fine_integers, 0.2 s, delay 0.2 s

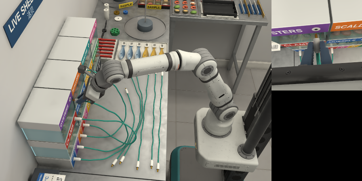R 718 228 325, 65 -1 -76, 0 -100 1, 13. Base. Camera 423 950 1181, 6 -68 -73, -99 -10 1
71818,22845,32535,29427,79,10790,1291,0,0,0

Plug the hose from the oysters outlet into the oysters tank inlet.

73803,22721,32730,29407,72,10842,42,-8,0,0
